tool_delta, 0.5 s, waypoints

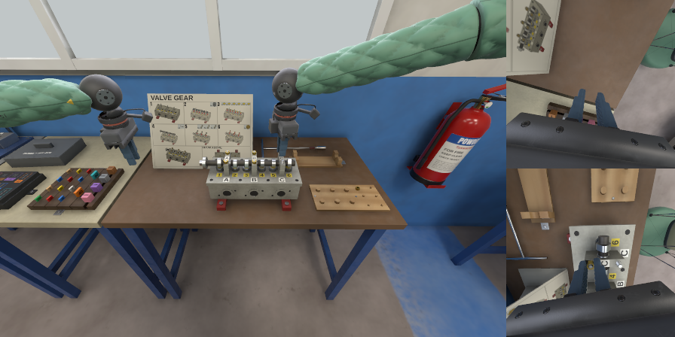R 95 371 543, 0 100 1, 20 0 -98, 14. L -386 380 510, 1 100 0, 9 0 -100, 21. Base. Head 0 39. Camera 532, 0 64 77, 100 0 0

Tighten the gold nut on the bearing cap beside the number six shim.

R500500500500500502515 L501500501 B500500500
